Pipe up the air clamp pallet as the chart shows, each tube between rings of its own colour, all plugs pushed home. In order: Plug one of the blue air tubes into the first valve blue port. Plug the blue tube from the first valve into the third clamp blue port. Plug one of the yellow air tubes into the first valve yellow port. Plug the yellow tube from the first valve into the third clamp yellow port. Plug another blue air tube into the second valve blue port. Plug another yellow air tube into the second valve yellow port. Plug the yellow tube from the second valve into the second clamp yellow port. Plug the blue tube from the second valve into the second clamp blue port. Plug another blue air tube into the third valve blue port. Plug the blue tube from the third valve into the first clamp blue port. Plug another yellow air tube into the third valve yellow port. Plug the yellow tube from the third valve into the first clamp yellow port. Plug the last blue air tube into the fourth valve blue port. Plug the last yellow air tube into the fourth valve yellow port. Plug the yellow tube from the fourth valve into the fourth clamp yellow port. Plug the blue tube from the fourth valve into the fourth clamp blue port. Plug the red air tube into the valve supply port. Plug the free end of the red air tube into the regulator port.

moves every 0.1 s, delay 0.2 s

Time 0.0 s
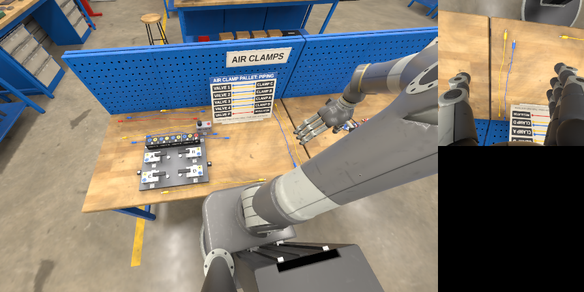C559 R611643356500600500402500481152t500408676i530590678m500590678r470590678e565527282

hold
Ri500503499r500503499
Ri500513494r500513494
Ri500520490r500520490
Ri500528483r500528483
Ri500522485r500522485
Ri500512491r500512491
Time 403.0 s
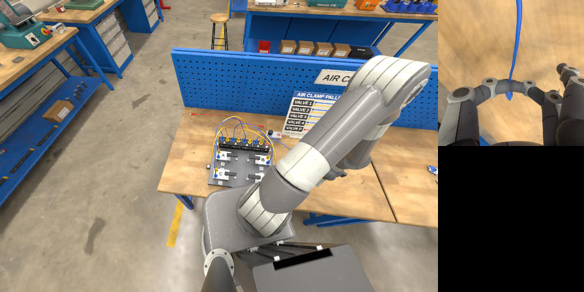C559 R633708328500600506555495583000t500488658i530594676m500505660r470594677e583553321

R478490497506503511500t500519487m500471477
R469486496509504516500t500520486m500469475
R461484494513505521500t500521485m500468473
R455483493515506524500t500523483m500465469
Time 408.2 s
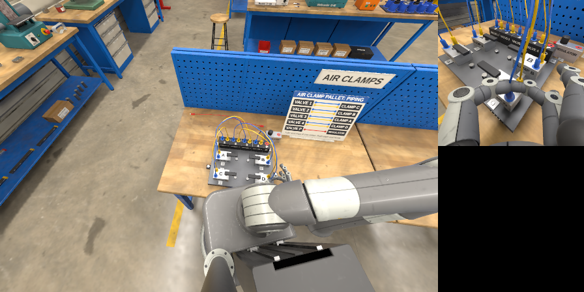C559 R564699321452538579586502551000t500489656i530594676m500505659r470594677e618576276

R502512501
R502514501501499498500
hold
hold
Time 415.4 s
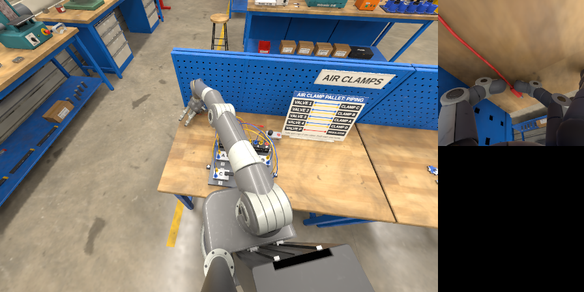C559 R451722457482598510432495427011t500480657i530624657m500514660r470625657e499623363

Rt500504500m500495500
Rt500504500m500495500
Rt500504501m500495500
Rt500504501m500495500
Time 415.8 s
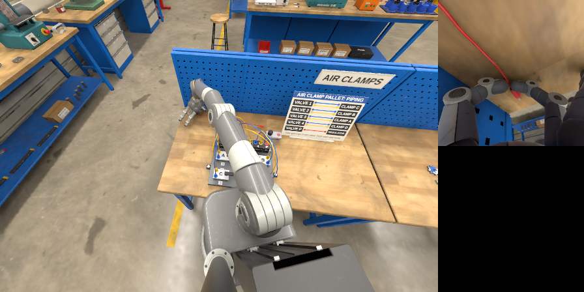C559 R451722457482598510432495427002t500484657i530624657m500509660r470625657e499623363

Rt500504501m500495500
Rt500505500
Rt500509495i500497503m500484490r500496503
Rt500518488i500495505m500471477r500493506
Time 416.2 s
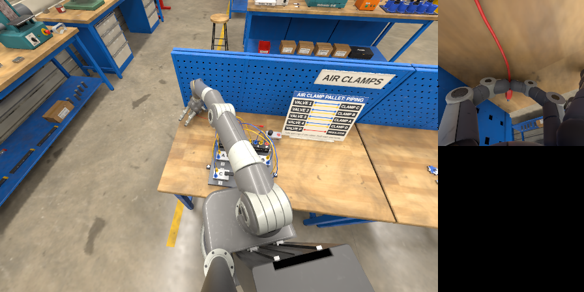C559 R451721457481598510432495427000t500486659i530624657m500507661r470625657e499623363

Rt500525481i500493506m500462464r500493506
Ri500492506r500492506
Ri500492506m500463466r500492506
Ri500492506r500492506
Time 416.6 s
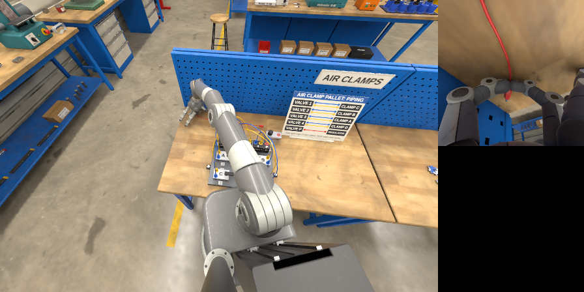C559 R451722457481598510432494427000t500487658i530618662m500506660r470617663e499623363

Ri500492506r500492505
Rr500492505
Ri500492505r500492505
Ri500492505r500492505
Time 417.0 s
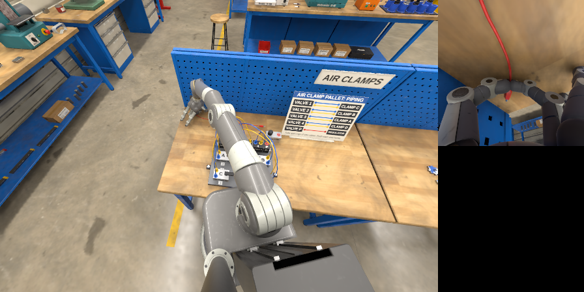C559 R451722456481598509432493427000t500487658i530616664m500506660r470607670e499624363

Ri500492505r500492504
Ri500492505
hold
Ri500492505r500496501
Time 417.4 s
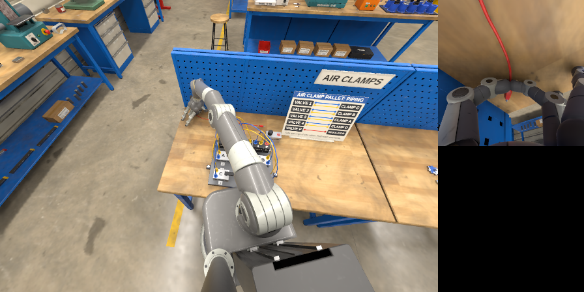C559 R451722456481598509432493427000t500487658i530614665m500506661r470598675e499624363

R500497501i500492505
R500490501
R500481502i500492505m500462465
R500475500t500523483i500492505m500464468r500500501
R500477500t500521486i500492505m500467473r500496502
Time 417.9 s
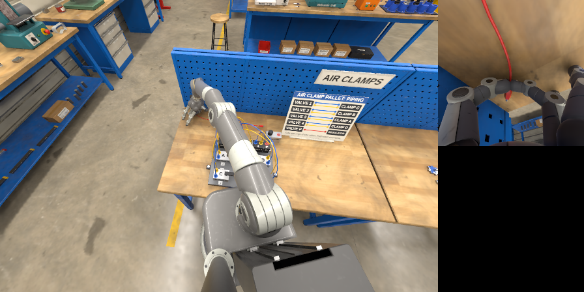C559 R451719456481598509432493427000t500488658i530607670m500506661r470594676e500618363

R500483500t500518488i500491504m500471478r500492503
R501492500t500515490i500491504m500475482r500492503
Rt500513492i500492504m500479485r500497501
Ri500495502r500503499
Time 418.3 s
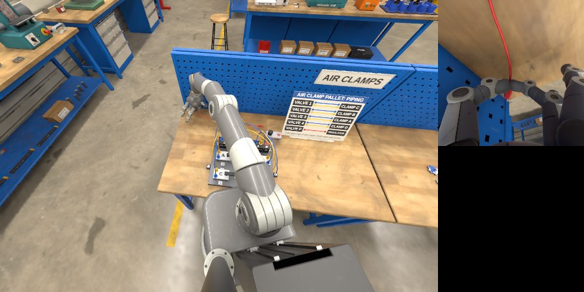C559 R451710456481598510432494427000t500487658i530597675m500506661r470589678e501611364

Ri500499501r500505498
Ri500501499r500505498
Ri500502499m500478485r500504499
Ri500502499r500503499
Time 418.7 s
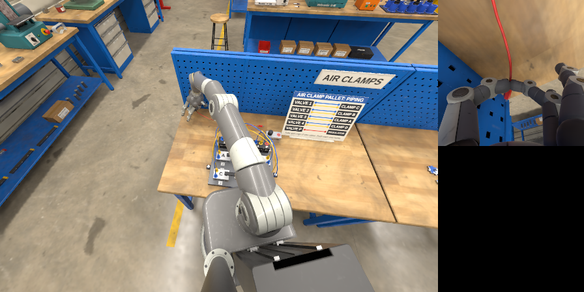C559 R451710456481598510432494427000t500487659i530592678m500506662r470590678e501611364

hold
hold
hold
R499494500
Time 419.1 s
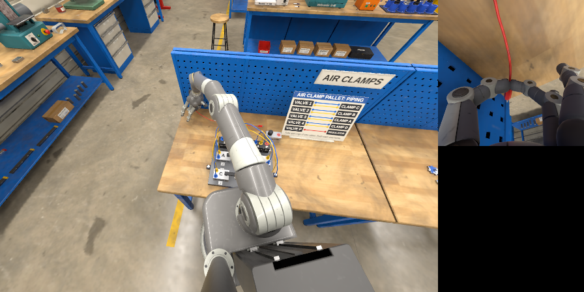C559 R451710456481598510432494427000t500487659i530594677m500506662r470594677e501611364

R498488499
R498485499
R498484498500502500500
R495477498499509502500
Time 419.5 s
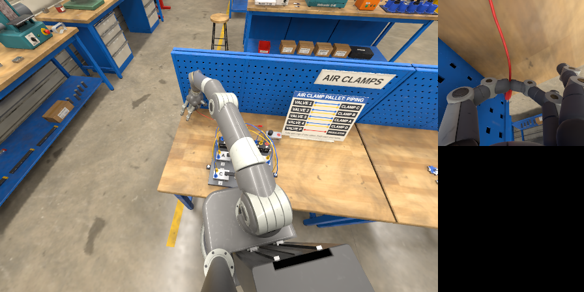C559 R450707456481598510432494427000t500487659i530594677m500506662r470594677e501608363

R492469496497516504500
R489463494495521505500t500515490m500476483
R486461492494525506500t500517488m500473479
R484461492494528507500t500519486m500470475
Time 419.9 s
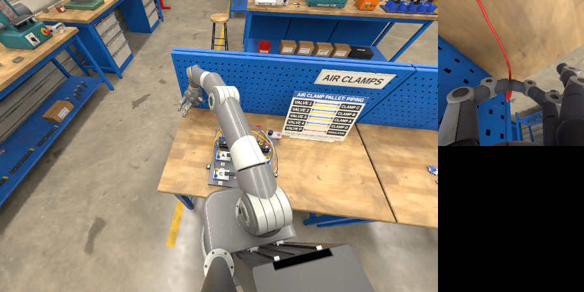C559 R448695455479597511421490440000t500487659i530594677m500506662r470594677e501597362

R484463492493529507500t500522484m500467471
R484465492492529507500t500524482m500464468
R484467492492529507500t500526480m500462464
R484469492492529507500
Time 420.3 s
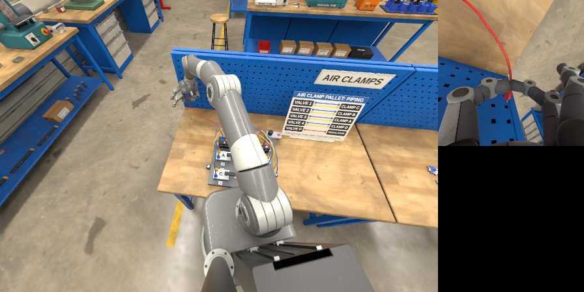C559 R440678452474596511405476480000t500487659i530594677m500506661r470594677e500584358

R484470492492528508500
R484470492492528508500m500461464
R484470492491528508500
R484470492491528508500
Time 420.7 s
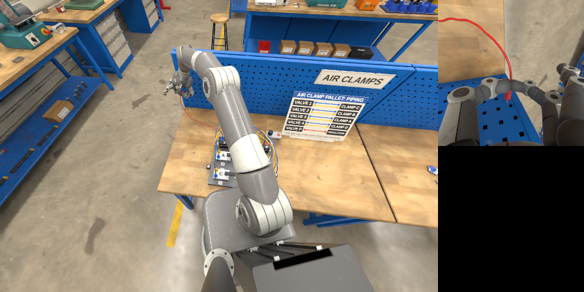C559 R433664448468594513410466526000t500488658i530594677m500506661r470594677e498575353

R484470492490528508500
R484470492490528508500
R483470491490527509500e491485486
R480471490489527509500e490487485
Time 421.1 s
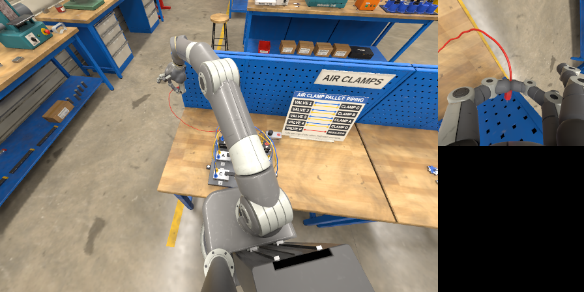C559 R426651445463592514435463566000t500488658i530594677m500506661r470594677e495568347

R478471489489527509500
R475471489488526510500
R473472487487526510500
R470473486487525510500
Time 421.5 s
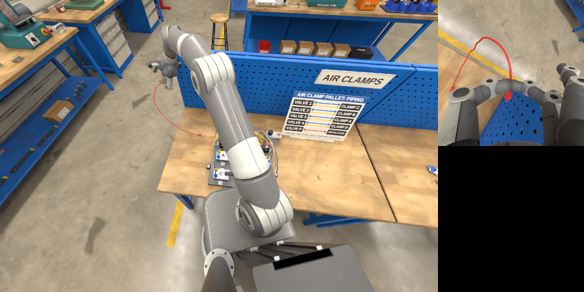C559 R416638440457589517473470592000t500488658i530594677m500506661r470594677e491562341

R467475485488522510500
R468478485490518509500
R471483486492513508500
R474487488495507505500
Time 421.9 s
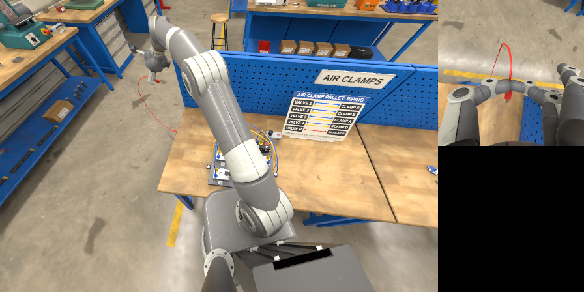C559 R403626434450585517512488599000t500488658i530594677m500506661r470594677e486559336

R476489490
R479492491t500524481m500463466
R482494491t500521484i500496501m500466471r500496502
R490496495t500518487i500492503m500470476r500492503
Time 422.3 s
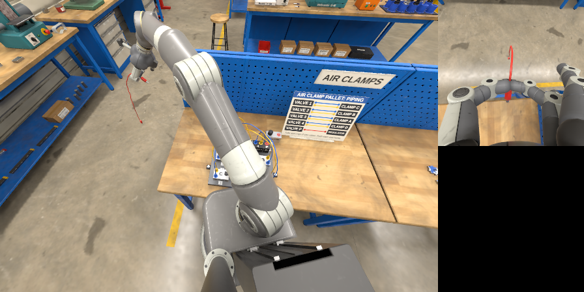C559 R391620428446583516521495598000t500488658i530594677m500506661r470594677e482561334

Rt500516489i500492503m500474481
Rt500513492i500498501m500478485r500497501
Ri500503499r500503499
Ri500505498r500505498
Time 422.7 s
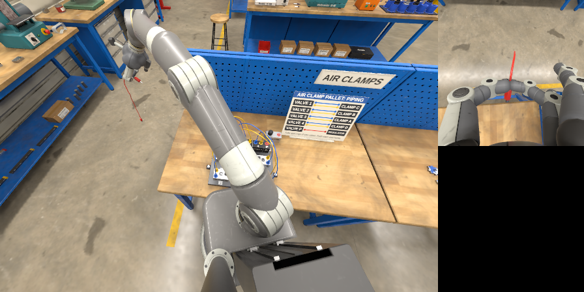C559 R387619427446583516521494598000t500487659i530587679m500506662r470587679e481562334

R505498499t500514491i500505498r500505498
R513496498i500504498r500504498
R525492497
R535489495i500502499
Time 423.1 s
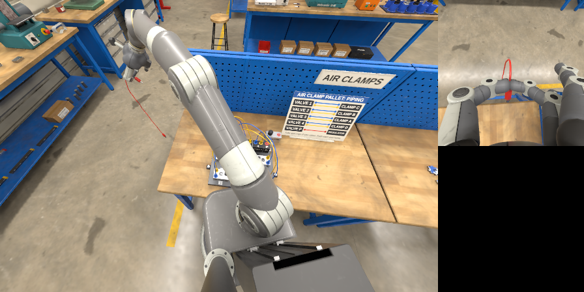C559 R389619426446583516521494598000t500487659i530592677m500506662r470592677e483559333

R545487494t500515490m500476482r500501500
R554485493
R560483493499499499500t500518488i500501500m500472479r500501500
R563484493499498499500t500520486m500469475
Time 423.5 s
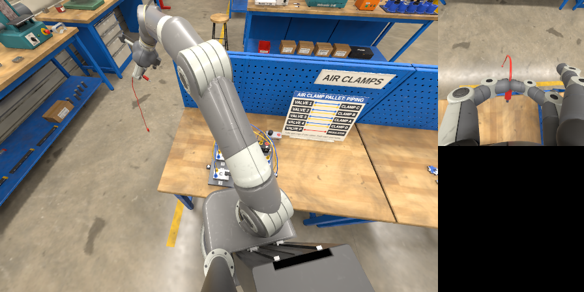C559 R406614424446582517521494598000t500487659i530594676m500506662r470594676e494545326

R563488494499497499500t500522484m500466471
R563491494499496500500t500524481m500463466
R563494495499496500500t500526479m500461462
R564497496499496499500
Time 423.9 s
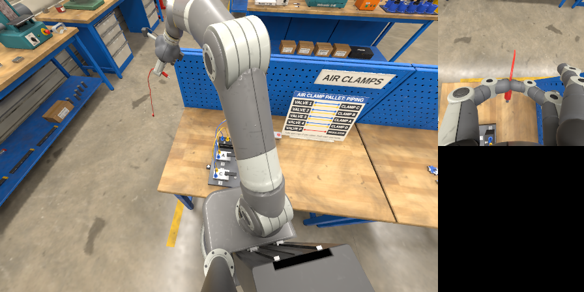C559 R433608421446583515518494598000t500488659i530595676m500506662r470595676e509535320

R564501497499496498500m500461463
R564505498499496497500
R564508498499496497500
R563511499498496496500
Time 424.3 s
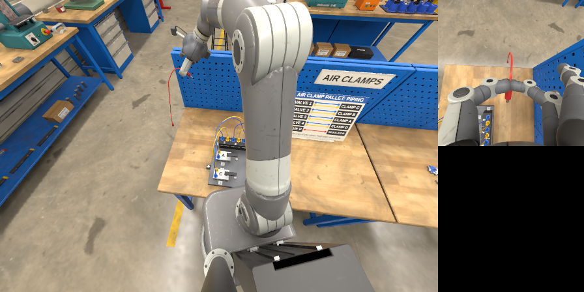C559 R461607420446583512513494599000t500488659i530595676m500506662r470595676e519531316

R562515499498495495500
R561518499499495495500
R560521498499496495500
R559523498499496495500
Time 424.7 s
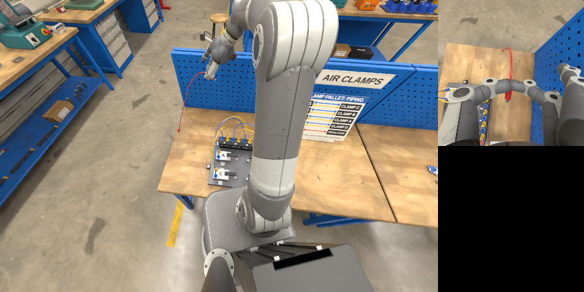C559 R489613419450586508506494600000t500488659i530595676m500506662r470595676e527532317

R557526498499496495500
R556529497499497494500e509508512
R555531497499497494500e509509513
R553531497499496494500
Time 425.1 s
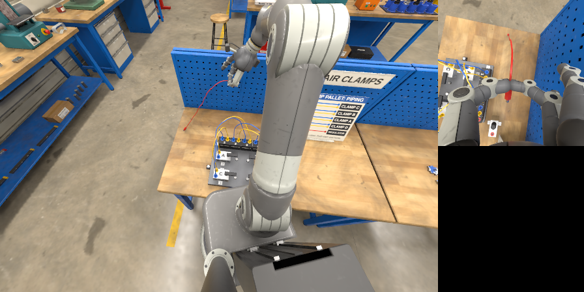C559 R515624418456590504500495600000t500488659i530595676m500506662r470595676e532534322

R554532497499497494500
R554534497500499495500t500525481i500499500m500462465r500499500
R551536496500500496500t500523483m500465469
R549538495500500496500t500520485i500494502m500469474r500494502
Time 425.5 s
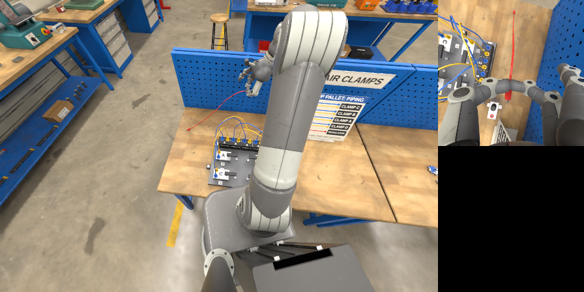C559 R539638416463593501495497600000t500488659i530595676m500506662r470595676e539539328

R547541496500500497500t500517488i500494503m500473479r500493503
R545543495t500516489i500497501m500474481r500497501
R544545495t500518487i500502500m500471477r500502500
R542546495t500521485i500504498m500467473r500504498
